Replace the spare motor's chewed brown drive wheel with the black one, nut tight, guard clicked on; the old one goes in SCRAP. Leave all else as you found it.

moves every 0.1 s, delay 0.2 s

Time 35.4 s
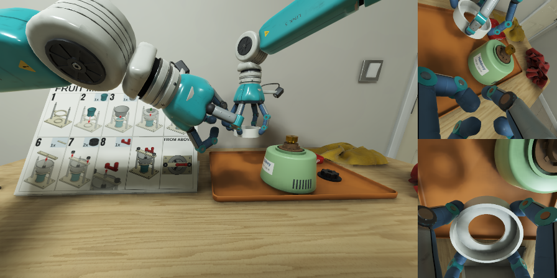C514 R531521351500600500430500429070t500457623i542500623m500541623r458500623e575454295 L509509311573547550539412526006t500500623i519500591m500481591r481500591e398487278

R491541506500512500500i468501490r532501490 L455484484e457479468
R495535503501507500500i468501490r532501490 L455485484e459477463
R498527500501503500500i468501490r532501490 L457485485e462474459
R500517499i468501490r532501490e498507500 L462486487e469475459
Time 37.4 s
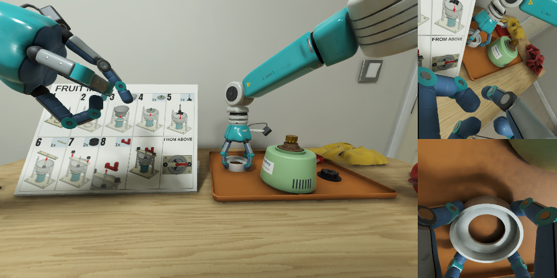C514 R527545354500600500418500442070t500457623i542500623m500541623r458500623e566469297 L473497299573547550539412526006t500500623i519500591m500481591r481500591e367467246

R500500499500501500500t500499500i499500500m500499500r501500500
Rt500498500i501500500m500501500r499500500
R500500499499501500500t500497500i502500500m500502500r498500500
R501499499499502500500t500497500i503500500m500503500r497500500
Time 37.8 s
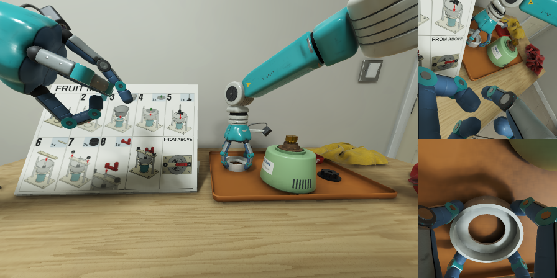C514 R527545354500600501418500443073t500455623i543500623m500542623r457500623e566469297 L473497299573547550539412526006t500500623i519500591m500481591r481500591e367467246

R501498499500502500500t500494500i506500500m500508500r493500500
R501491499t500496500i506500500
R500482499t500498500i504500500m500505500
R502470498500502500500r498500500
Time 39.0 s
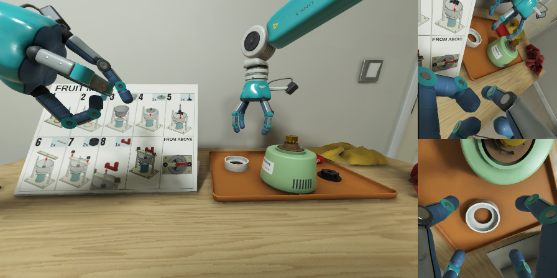C514 R538514345500600501405500468086t500450623i550500623m500550623r450500623e580445291 L473497299573547549539412526006t500500623i519500591m500481591r481500591e367467246

R532499473499514500500
R525499479500513499500
R518499485500513499500
R510499491499511500500
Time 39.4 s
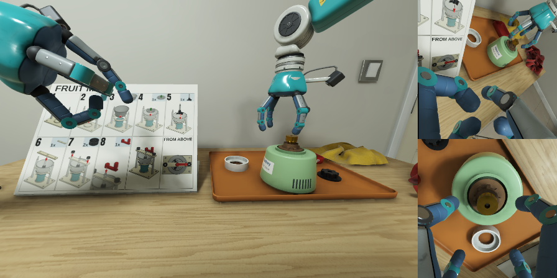C514 R553513334500600500401500489086t500450623i550500623m500550623r450500623e596436283 L473497299573547549539412526006t500500623i519500591m500481591r481500591e367467246

R504499496
hold
hold
R500499500500507500500t500505500i495500500m500495500r505500500
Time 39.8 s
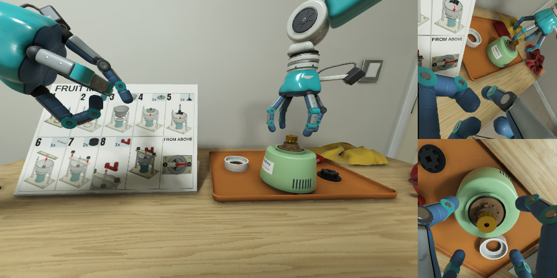C514 R557513331500600500400500501086t500450623i550500623m500550623r450500623e601434280 L473497299573547550539412526006t500500623i519500591m500481591r481500591e367467246

R500501500500515500500t500513500i488500500m500487500r513500500
R500501499501518500500i488500500
R500501499501519500500t500512500i488500500m500488500r512500500
R500501499500519500500t500511500i488500500m500488500r512500500
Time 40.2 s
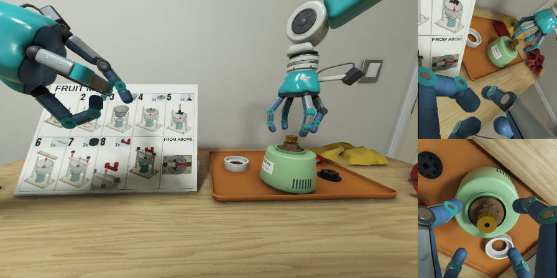C514 R557514331500600500401500515072t500457623i544500623m500543623r456500623e600434280 L473497299573547550539412526006t500500623i519500591m500481591r481500591e367467246

R500502499500517500500t500511500i488500500m500488500r512500500e493495500
R500504499500512500500t500502500i497500500m500497500r503500500
R500505499500508500500t500509497i486500496m500487496r513500496
R501508499t500503500i496500500m500496500r504500500
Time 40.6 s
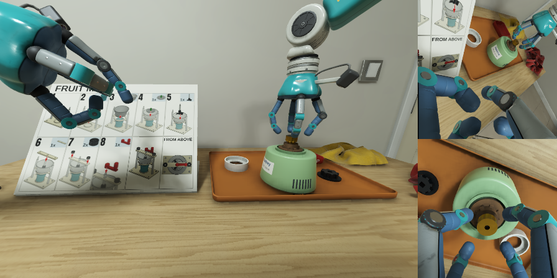C514 R557515331500600500409500541046t500471623i530500623m500530623r470500623e599432280 L473498299573547550539412526006t500500623i519500591m500481591r481500591e367467246

R501509499t500509498i488500497m500488497r512500497
R500506499t500499502i501500502m500501502r499500502
Rt500504499i493500498m500493498r507500498
Rt500497501i504500502m500505502r496500502
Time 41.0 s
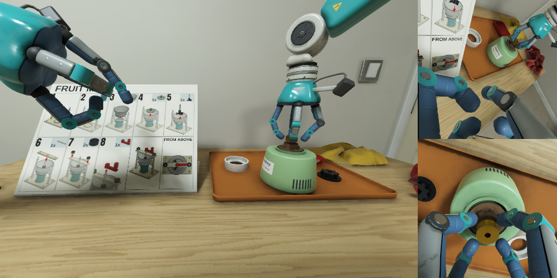C514 R557519331500600500411500545032t500477622i522500621m500522621r478500621e598433281 L473498299573547550539412526006t500500623i519500591m500481591r481500591e367467246

hold
Rt500502501i500500502m500500502r500500502
Rt500510501i491500501m500491501r509500501
Rt500511500
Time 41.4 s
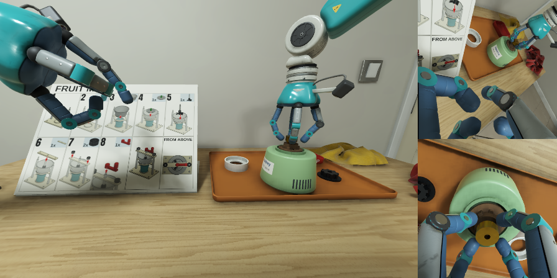C514 R557519331500600500411500545036t500475623i524500623m500524623r476500623e598433281 L473498299573547550539412526006t500500623i519500591m500481591r481500591e367467246

R500498500500499500500t500510496i484500493m500484493r516500493
Rt500523485i466500476m500466476r534500476
R500499499t500532472i457500455m500456455r544500455
R500499499500499500500t500529478i460500463m500460463r540500463
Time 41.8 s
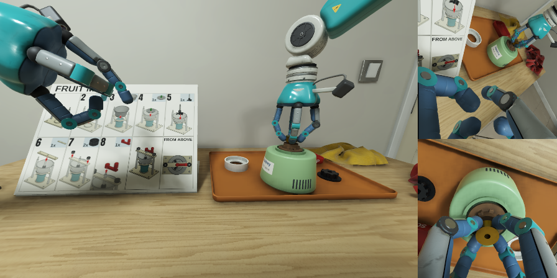C514 R557519331500600500410500544020t500483623i516500623m500517623r483500623e598433281 L473498299573547550539412526006t500500623i519500591m500481591r481500591e367467246

R500500499t500531474i458500457m500458457r542500457
R500502499500499500500t500533471i457500451m500456451r544500451
R500504499500497499500i456500451
R500506499500494499500 L500499500
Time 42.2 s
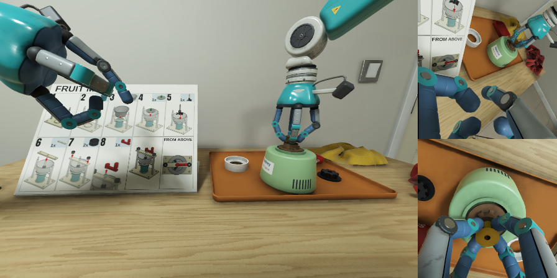C514 R557520331500600500410500543017t500485621i515500622m500515622r485500622e598433281 L473498299573547550539412526006t500500623i519500591m500481591r481500591e367467246

R500506499500485500500
R500506499499475500500
R500506499499462500500
R500506499499452500500
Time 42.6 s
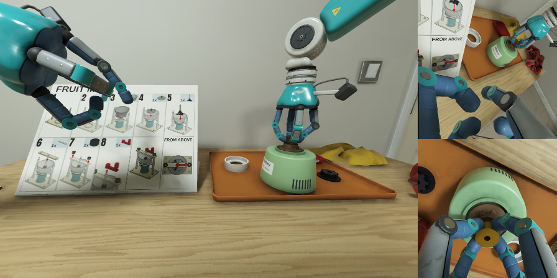C514 R557520331500600501404500528016t500485621i515500622m500515622r485500622e598434282 L473498299573547550539412526006t500500623i519500591m500481591r481500591e367468247

R500506499499448500500
R500505499499447500500
R500505499500447500500
R500504499500448500500
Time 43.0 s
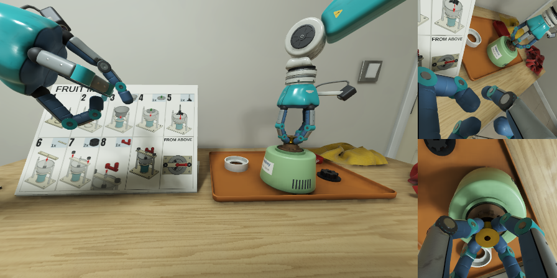C514 R557520331500600500408500460016t500485621i515500622m500515622r485500622e602438283 L473498299573547550539412526006t500500623i519500591m500481591r481500591e367468246

R500504499499448500500
R500503499499447500500e504508502
R500503499500447500500
R500502499500447500500
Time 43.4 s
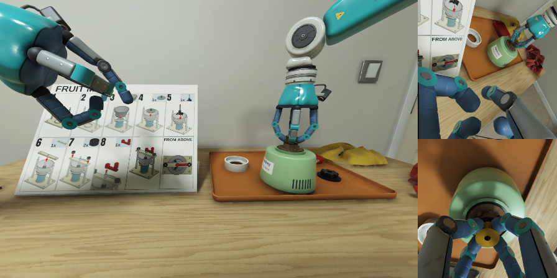C514 R557520331500600500462500407016t500485621i515500622m500515622r485500622e605443283 L473498299573547550539412526006t500500623i519500591m500481591r481500591e367467246

R500502499500447500500
R500501499500448500500
R500501499499448500500
R500501499499448500500e503506501
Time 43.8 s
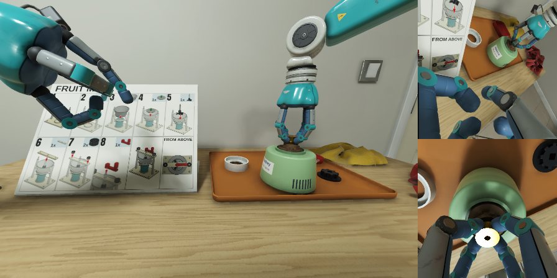C514 R557520331500600501539501408016t500485621i515500622m500515622r485500622e607446284 L473498299573547550539412526006t500500623i519500591m500481591r481500591e367467246

R500500499500447500500
R500500499500447500500
R500499499500448500500
R500499499500448501500
